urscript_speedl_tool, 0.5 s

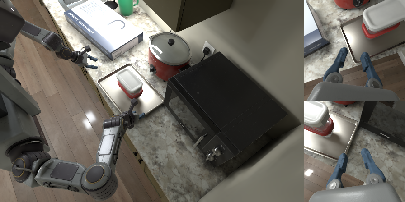R -32 851 404, 42 71 57, 91 -27 -33, 32. L -288 845 715, 65 71 25, 8 26 -96, 31. Base. Camera 1946, 4 87 49, 100 -4 0

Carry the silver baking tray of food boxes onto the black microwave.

speedl(in_tool([-0.075, -0.045, 0.138, -0.03, 0.34, 1.12]), a=5) # right
rq_move(162) # right
speedl(in_tool([-0.115, -0.029, 0.131, 0.09, 0.34, -1.15]), a=5) # left
rq_move(163) # left
set_base([0.000, 0.000, 0.000])
